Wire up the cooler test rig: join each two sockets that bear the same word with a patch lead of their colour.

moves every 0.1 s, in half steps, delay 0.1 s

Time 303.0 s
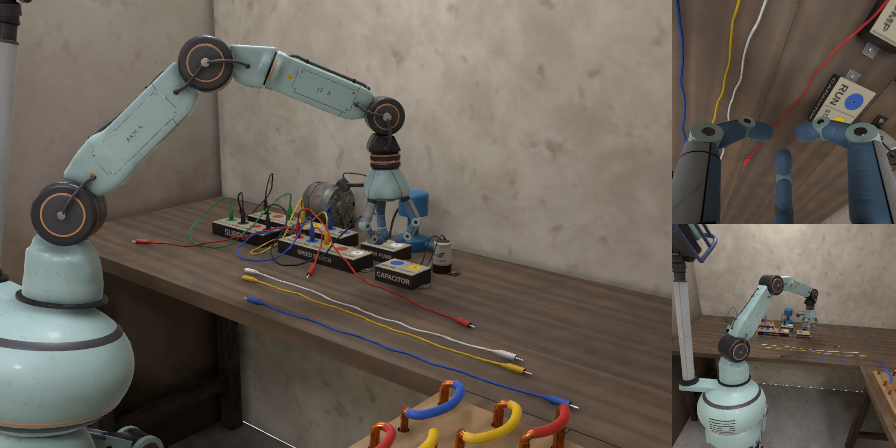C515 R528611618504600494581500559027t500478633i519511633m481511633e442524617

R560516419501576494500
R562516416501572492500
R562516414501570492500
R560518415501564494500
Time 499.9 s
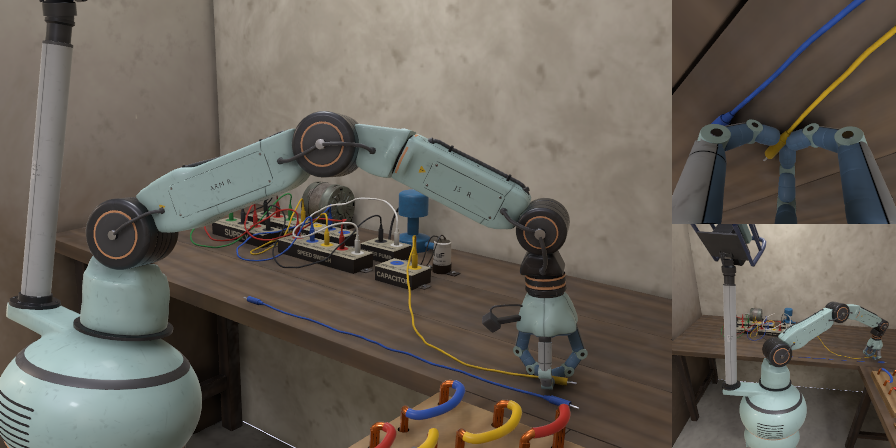C515 R583639523510599496534500594007t500486631i507507629m494508630e498550551

R500480500
R500478500
R500480500
R500484500
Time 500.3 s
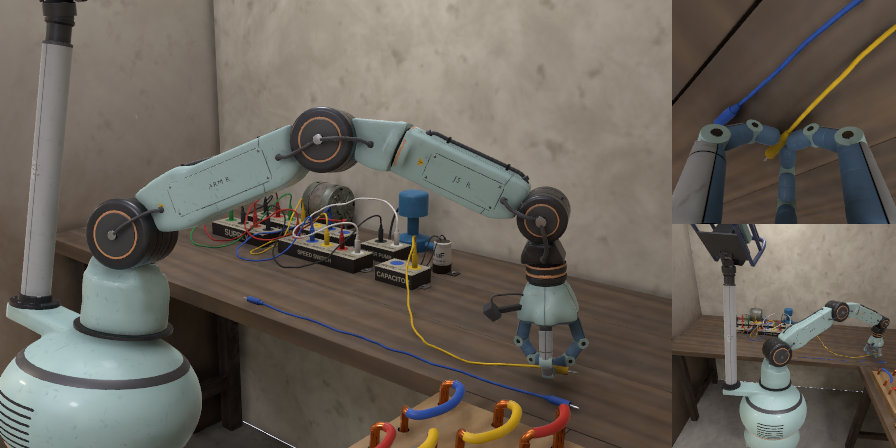C515 R583634523510599496534500594007t500486631i507507629m494508630e497548551

R500490500
R500496500
R500498500
hold
hold
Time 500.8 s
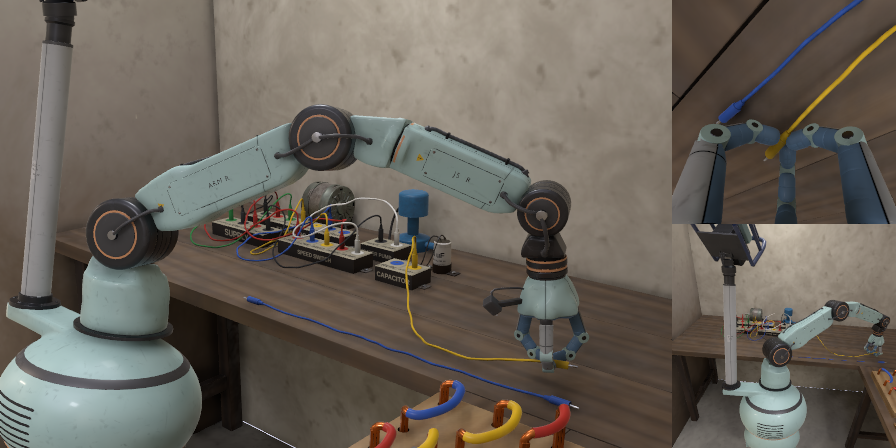C515 R583632523510599496534500594007t500486631i507507629m494508630e497547551

hold
R493480509
R483460520
R471446536502502500500
R459442551504502501500
